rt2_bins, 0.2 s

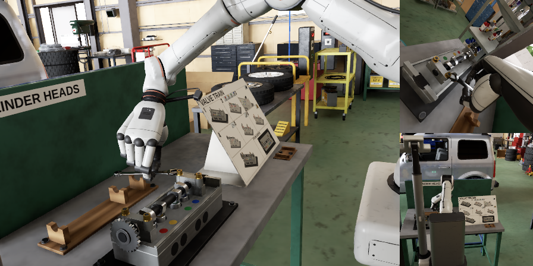R 681 71 109, 10 6 -99, -31 95 3, 0, tips 25 52 154, 27 81 156, 9 64 89, -14 62 79, -31 59 72. Base. Camera 151 724 476, 48 -83 -29, -87 -48 -6

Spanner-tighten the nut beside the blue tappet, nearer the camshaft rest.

0 129 123 129 128 128 116 254 128 128 128 128 128 128 128 128 128 128 128 128 128 128 128 128 128 128
